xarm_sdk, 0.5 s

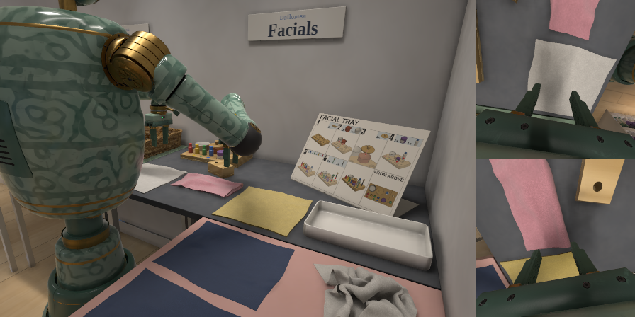R 453 -230 103, -9 -1 -100, 100 0 -9, 54. L 416 92 145, -4 0 -100, -100 -1 4, 54. Base. Camera -417 -748 448, 83 47 -31, 49 -87 1
right.set_servo_cartesian([452.9, -230.2, 103.2, -175.0, 0.7, 89.9])
right.set_gripper_position(415)
left.set_servo_cartesian([416.1, 92.2, 144.7, 177.5, 0.3, -89.2])
left.set_gripper_position(416)
base.move(0.0, 0.0, 0.0)

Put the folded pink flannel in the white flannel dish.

right.set_servo_cartesian([432.0, -231.6, 107.1, -178.3, 0.6, 90.3])
left.set_servo_cartesian([376.9, 184.7, 146.9, 180.1, 1.0, -88.7])
